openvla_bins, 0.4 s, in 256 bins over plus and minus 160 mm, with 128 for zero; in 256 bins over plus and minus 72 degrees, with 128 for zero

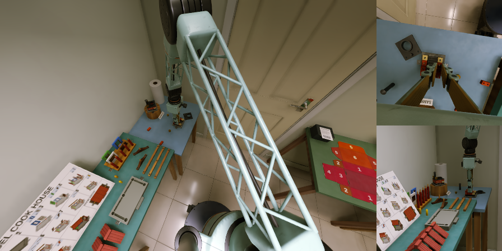R -93 -37 1097, 0 57 82, -34 77 -54, 16. Camera 944, 0 -57 -82

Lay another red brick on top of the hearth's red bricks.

128 129 130 128 128 128 13
